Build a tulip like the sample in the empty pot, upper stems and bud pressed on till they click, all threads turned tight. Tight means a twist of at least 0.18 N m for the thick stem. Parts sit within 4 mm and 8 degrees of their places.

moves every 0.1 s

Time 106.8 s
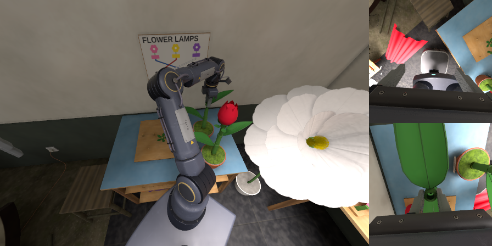C549 R534621392500600500514500401026e483552333 L388568270500600500557500582110e424534205 E445548

R501505498
R501505498
R501505499
R500504499
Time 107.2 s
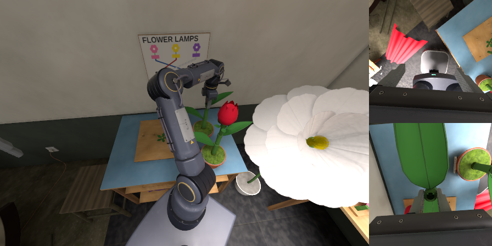C549 R534623392500600500514500401026e483553333 L388568270500600500557500582110e424534205 E445548

R500504499
R500505498
R500505498
R500505498
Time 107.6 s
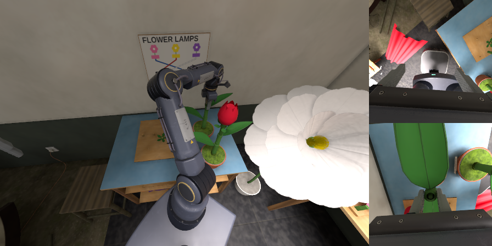C549 R534626392500600500514500401026e483553334 L388568270500600500557500582110e424534205 E445548

R500505499
R501505499e497505504
R501504499
R500505499
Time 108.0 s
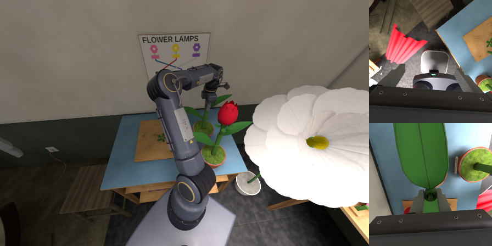C549 R534628392500600500514500401026e482555335 L388568270500600500557500582110e424534205 E445548

R500504499
R501503498
hold
hold
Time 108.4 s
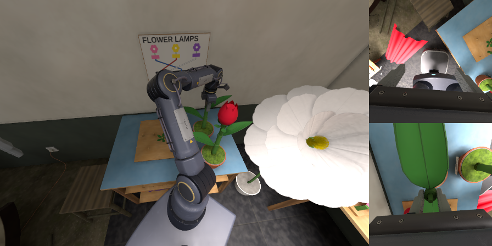C549 R534629392500600500514500401026e482555335 L388568270500600500557500582110e424534205 E445548

R500499499
hold
hold
hold
R501499499500500500516
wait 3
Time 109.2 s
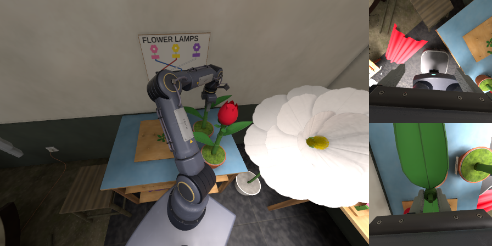C549 R534629392500600500514500401026e482555335 L388568270500600500557500582110e424534205 E445548

hold
hold
R500495498
R500484498
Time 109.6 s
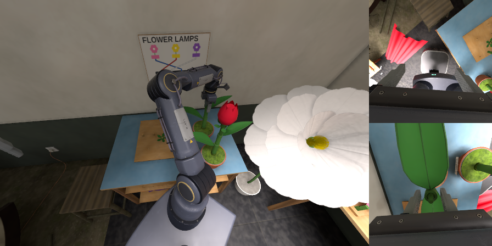C549 R534629392500600500514500401042e482555335 L388568270500600500557500582110e424534205 E445548

R498474495500499499500
R492471486500497498500
R483474476501495496497e481486471
R473482467501494495500e468488461
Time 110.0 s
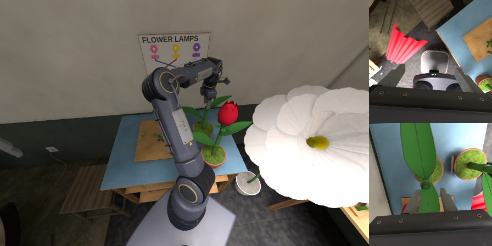C549 R530618387503600501518500402042e479550327 L388568270500600500557500582110e423534205 E445548

R464492463501494495500e461494457
R458501464501493495500
R455508468501493494500
R454513475501493494500
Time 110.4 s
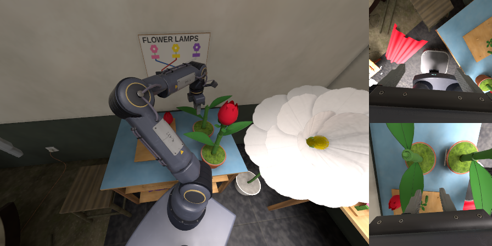C549 R514618373511599504527501404039e462549308 L388568270500600500557500582110e424534205 E445548

R454519480501493495500
R454524486501493495500
R454529491501493495500
R456532496502493495500e470526479
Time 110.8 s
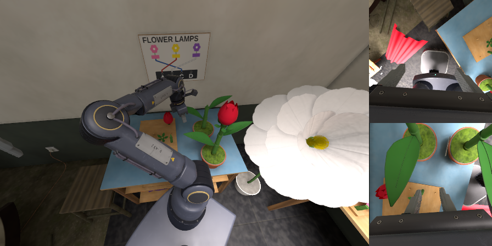C549 R494627367518598507537500407039e449556295 L388568270500600500557500582110e424534205 E445548

R459536499502493495500
R463540502502493495500
R467543505503493495500
R472545507503493496500
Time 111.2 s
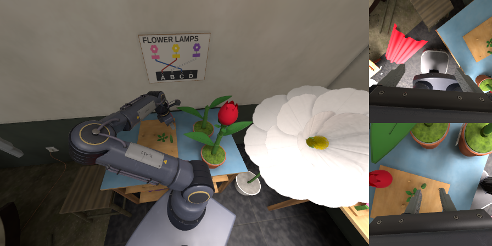C549 R479644368525596513546500411039e439568290 L388568270500600500557500582110e424534205 E445548

R477548506503493496500e482532500
R483550506503493496500e482535501
R489547505503494496500
R495538503502495497500
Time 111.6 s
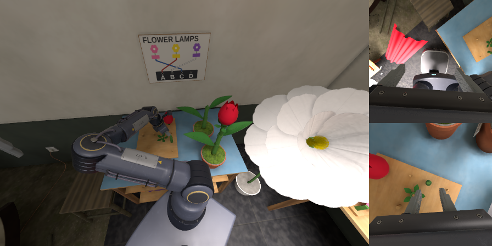C549 R471665371530594519554499416039e432582290 L388568270500600500557500582110e424534205 E445548

R498527501502496498500
R500512500
hold
hold
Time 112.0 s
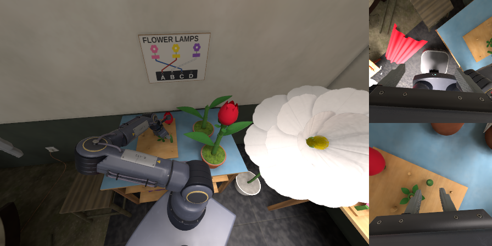C549 R470672371531593521557500418039e430585291 L388568270500600500557500582110e424534205 E445548

hold
hold
R501499500
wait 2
R504507502
R507516505
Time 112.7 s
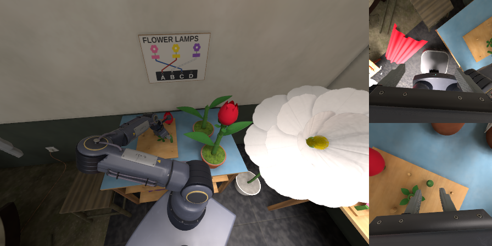C548 R471674372531593521557500418039e430586292 L388568270500600500557500582110e424534205 E445548

R509524507
R510528508e499515520
R512530507e499518520
R512530507e500517520
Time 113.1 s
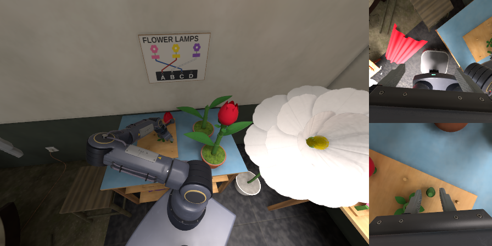C549 R475686375531593521557500418039e430591300 L388568270500600500557500582110e424534205 E445548

R509526506500500501500e501514518
R507519504
R504510501
hold
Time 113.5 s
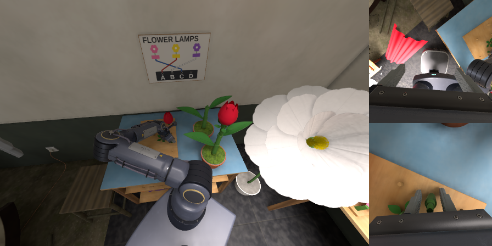C549 R477693377530593521557500418039e430596305 L388568270500600500557500582110e424534205 E445548

hold
R501499500500500500469
hold
hold
hold
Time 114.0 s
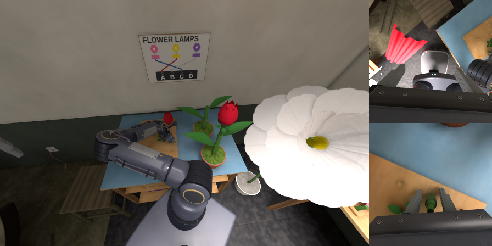C549 R477693377531593521557500418037e430596306 L388568270500600500557500582110e424534205 E445548

hold
hold
R500498499
R500493499
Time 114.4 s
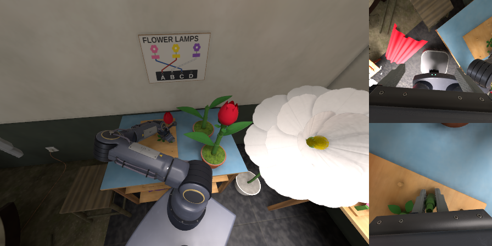C549 R477693377531593521557500418019e430596306 L388568270500600500557500582110e424534205 E445548

R501487499
R501482499
R501479499
R500485500
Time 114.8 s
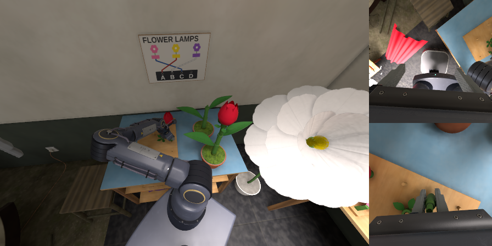C549 R477686377530593521557500418019e431591304 L388568270500600500557500582110e424534205 E445548

hold
R501499500
hold
R501497499
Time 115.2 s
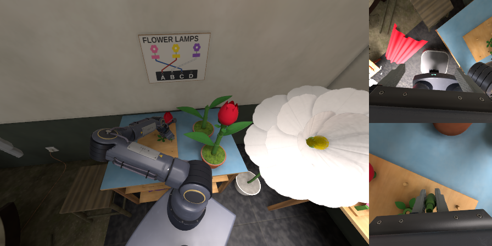C549 R478685377531593521557500418019e431591303 L388568270500600500557500582110e424534205 E445548

R500487499500502500500
R501474499500503500500e501490492
R503460498500505500500e502485488
R506451497500507500500e503481486
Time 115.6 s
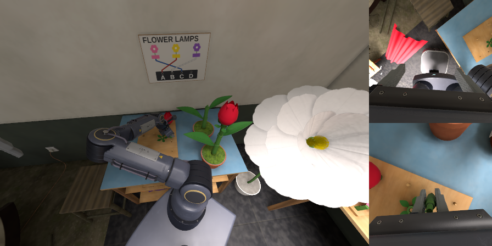C549 R478675377531593520554500416019e432586300 L388568270500600500557500582110e424534205 E445548

R508446495500508500500e505479486
R512445494500507500500e506478487
R515447493500507500500e507479490
R517447493500507500500e508480492
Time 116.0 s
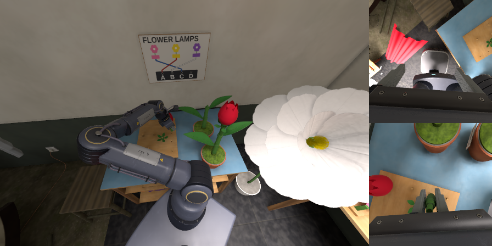C549 R482653375533593517545500411019e434577295 L388568270500600500557500582110e424534205 E445548

R520447493500508499500
R523450493500508499500
R526451494500507500500
R529453494500507500500
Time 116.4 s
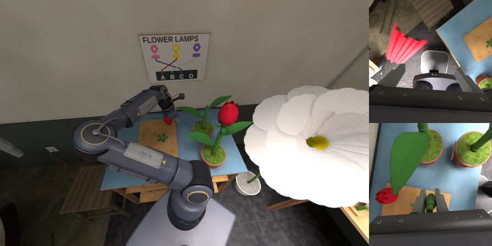C549 R491632372534593513535501406019e439568293 L388568270500600500557500582110e424534205 E445548

R532455496500507499500e512485508
R536456498500507499500e514486514
R540459502500508500500e517485520
R541464506500508500500
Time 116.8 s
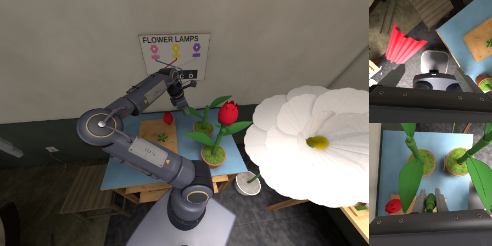C549 R505614371536593510525501403019e445561298 L388568270500600500557500582110e424534205 E445548

R545468511500507499500
R545473516500507499500
R545480523500507500500
R544487529500507500500
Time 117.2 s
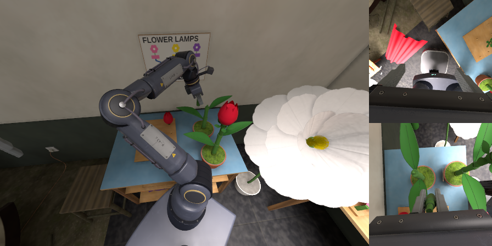C549 R523602378537593505514500401019e456555312 L388568270500600500557500582110e424534205 E445548

R540499533500507500500e530504545
R533509533501507500500e525510542
R520518524501505500500e514512529
R510520513501503500500e504510517
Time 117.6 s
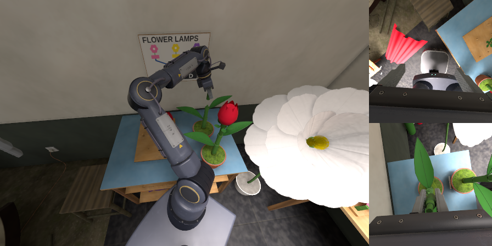C549 R537605390537593501505500400019e467558328 L388568270500600500557500582110e424534204 E445548

R502514504
hold
hold
hold
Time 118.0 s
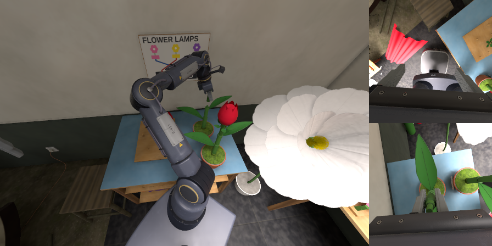C549 R537609392537593502504500400019e467559330 L388568270500600500557500582110e424534205 E445548

hold
hold
R500499498
hold
R500499498
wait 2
R500500498
R500503498
R500505499
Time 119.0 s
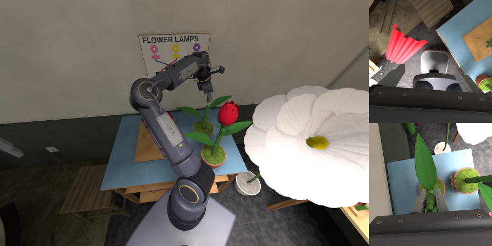C549 R537610392537593502504500400019e467559330 L388568270500600500557500582110e424534205 E445548

R500505499
R501504499
R501505498
R501505498
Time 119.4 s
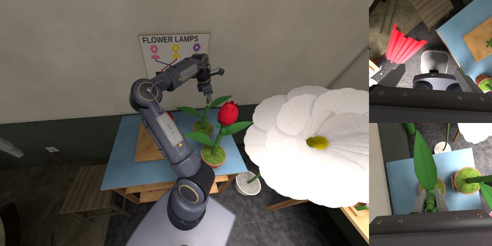C549 R537612392537593502504500400019e466560330 L388568270500600500557500582110e424534205 E445548

R500505499
R500505499
R500505498
R500505498
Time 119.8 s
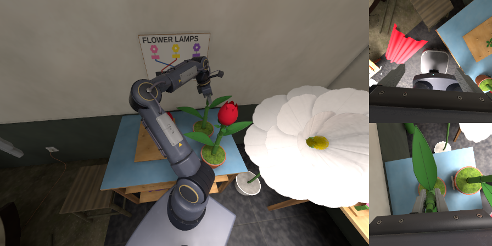C549 R537615392537593502504500400019e466561330 L388568270500600500557500582110e424534205 E445548

R500505499
R501505499
R501505499
R501505498
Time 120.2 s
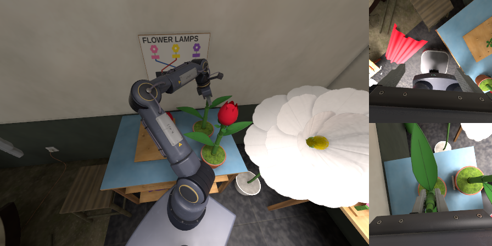C549 R537617392537593502504500400019e465561331 L388568270500600500557500582110e424534205 E445548

R500505498
R500505499
R500505499
R500505498
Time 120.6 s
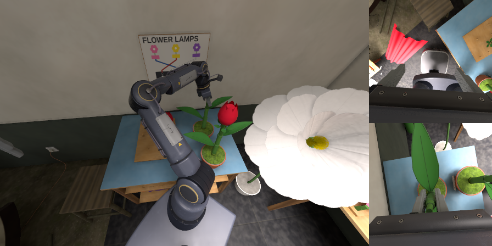C549 R537620392537593502504500400019e465562331 L388568270500600500557500582110e424534205 E445548

R500505498
R500505498
R500505499
R500508499
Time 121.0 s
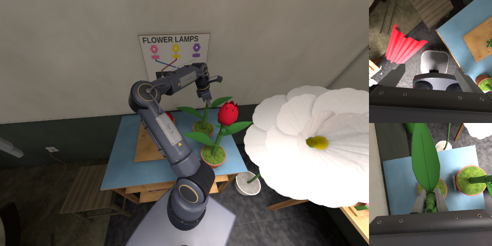C549 R537621392537593502504501400019e465563331 L388568270500600500557500582110e424534205 E445548

R500510499
R500512498
R500512498
R500500500
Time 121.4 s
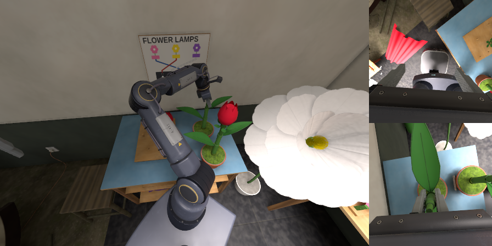C548 R537621392537593502504501400019e465563332 L388569270500600500557500582110e424534205 E445548

hold
R500500499
hold
hold
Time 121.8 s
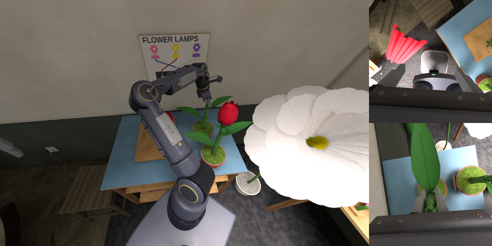C549 R537621392537593502504500400019e465562331 L388568270500600500557500582110e424534205 E445548

hold
R500500498500500500515
hold
hold
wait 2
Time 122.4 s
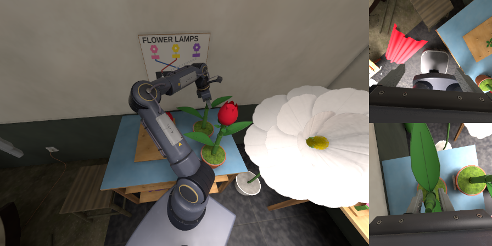C549 R537621392537593501504500400034e465562331 L388568270500600500557500582110e424534205 E445548

R500499499
R498494499
R494483499
R490473498
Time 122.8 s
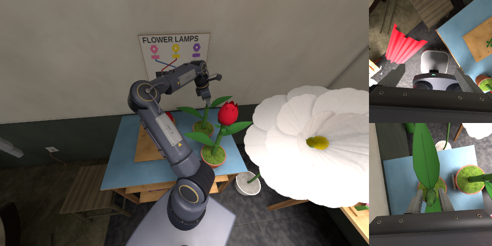C549 R535617392537593502504500400034e465562330 L388568270500600500557500582110e424534205 E445548

R488467498
R485468501500499500500
R483476507500497501500
R477488516500494503504e501500502
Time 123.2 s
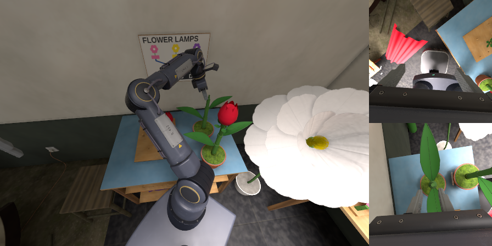C549 R528606394536593503507500400034e465558327 L388568270500600500557500582110e424534205 E445548

R469500527499491504500e501506508
R464511532499489504500e501510512
R459519533499488505500e500512512
R459525528500488505500e497513510
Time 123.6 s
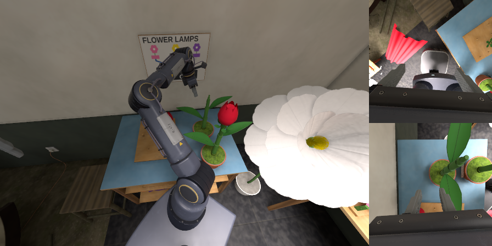C549 R513612407530595506522499402038e465562331 L388568270500600500557500582110e424534204 E445548

R458529524500487505500e494514509
R458532519499487505500
R459535513499488505500
R459538507499488505500
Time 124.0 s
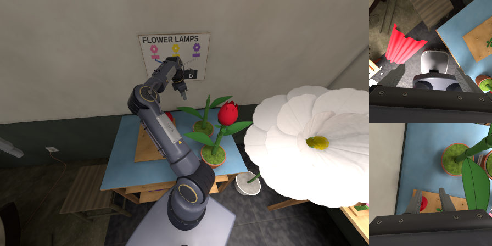C549 R496626415522597509539500408038e463567334 L388568270500600500557500582110e424534204 E445548

R459539500498488505500
R460540494498487505500e484512495
R462540489498487505500
R464540483498488504500
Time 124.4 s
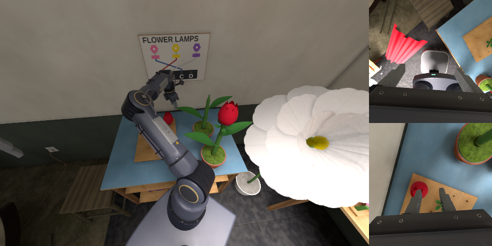C549 R480643412514599509555500417038e456572331 L388568270500600500557500582110e424534204 E445548

R468539479497488504500
R469540474497488504500
R472539471497488504500e485505486
R473539468497488504500e485505486
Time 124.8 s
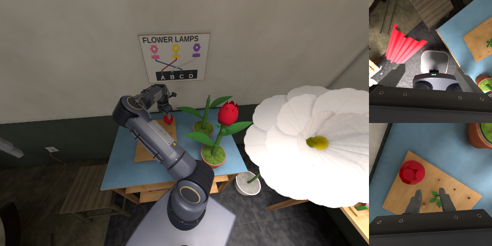C549 R467660402507600507569500427038e450574326 L388568270500600500557500582110e424534204 E445548

R476538466497488504500e488504487
R479538464497488503500e490503488
R482537464496488503500e491505491
R486534470496490503500
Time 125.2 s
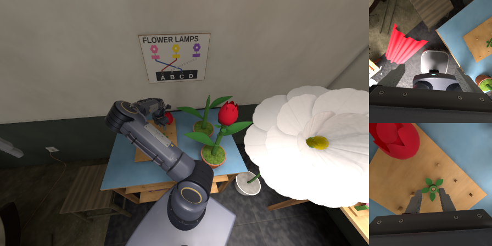C549 R458676388502600502580500440038e446575321 L388568270500600500557500582110e424534205 E445548

R491530477497492502500
R495520487499494501500
R498509494499497501500
hold
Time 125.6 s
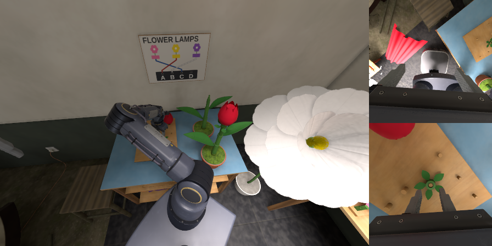C549 R456684383500600500584500446038e445577321 L388568270500600500557500582110e424534204 E445548

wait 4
R501499500
hold
R501499500
hold
hold
R501511499
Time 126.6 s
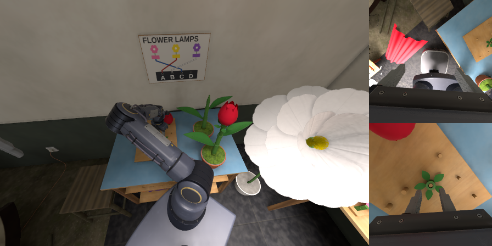C549 R456683383500600500584500446038e445577322 L388568270500600500557500582110e424534204 E445548

R501523498
R501529498
R500525499e496518507
R501515499
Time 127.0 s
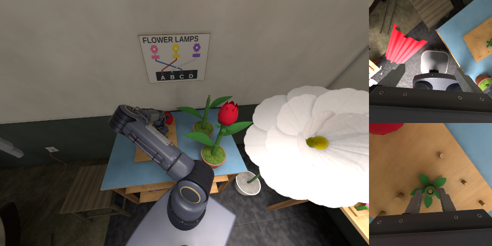C549 R456694383500600500584500446038e444583325 L388568270500600500557500582110e424534204 E445548

R500505499
hold
R500499499501500500480
hold
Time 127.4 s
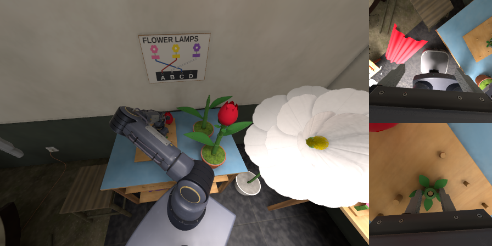C549 R456695383500600500584500446038e444585325 L388568270500600500557500582110e424534204 E445548

R501499499500500500500
hold
hold
hold
hold
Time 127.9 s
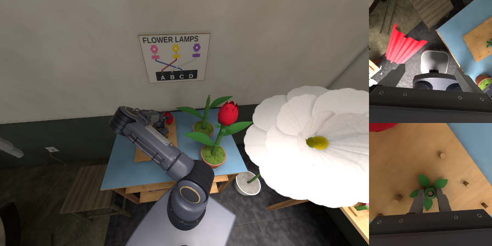C549 R456695383500600500584500446026e444584325 L388568270500600500557500582110e424534204 E445548

R500494500
R500487500
R500481499
R501479499
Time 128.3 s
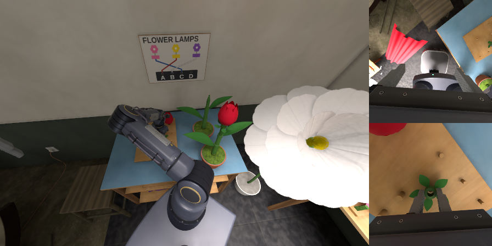C549 R456690383500600500584500446026e444582324 L388568270500600500557500582110e424534204 E445548

R501485499
hold
hold
hold
R501487502500498500500
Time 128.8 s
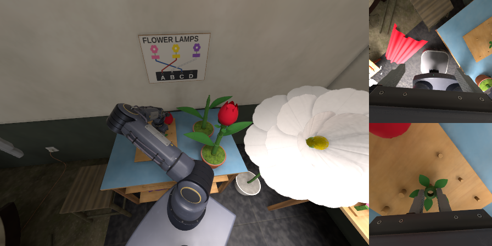C549 R457687383500600500584500446026e445579323 L388568270500600500557500582110e424534204 E445548

R504474506500496500500e504489496
R508462514500495500500e508485499
R512457521500494500500e513484504
R516455526500493500500e517484510
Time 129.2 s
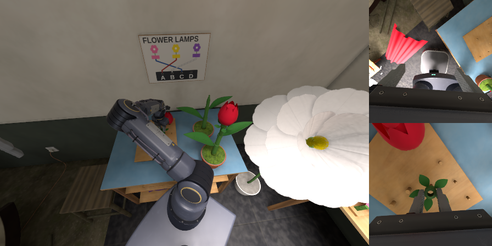C549 R459674388500600500588500452026e448573323 L388568270500600500557500582110e424534205 E445548

R519456528500493500500e519487512
R521457528500493500500e520489514
R523458527500493500500e521490515
R525458526500493500500e522491515
